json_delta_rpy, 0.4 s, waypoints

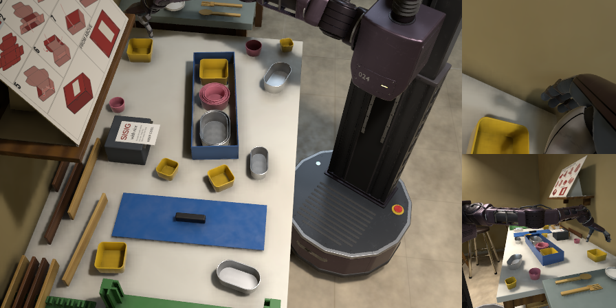R 299 -759 114, 3 -6 -100, 19 -98 7, 81, tips 13 -14 101, 18 92 102, 3 93 103, -10 94 100, -24 92 83. Base. Camera 1166 309 1196, -48 -37 -79, -62 79 0

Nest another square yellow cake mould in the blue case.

{"arm": {"position": {"x": -0.2, "y": -0.2, "z": -56.4}, "rotation": {"roll": 0.1, "pitch": 0.2, "yaw": 25.5}, "thumb": {"thumb_x": -0.1, "thumb_y": 0.3, "thumb_z": 0.7}, "index": {"index_x": -0.1, "index_y": 0.5, "index_z": 0.1}, "middle": {"middle_x": 0.0, "middle_y": 1.1, "middle_z": -0.4}, "ring": {"ring_x": -0.1, "ring_y": -0.1, "ring_z": 0.0}, "little": {"little_x": -0.2, "little_y": -0.7, "little_z": 0.6}}, "base": {"forward": 0.0, "left": -0.1, "turn_left": 0.0}}
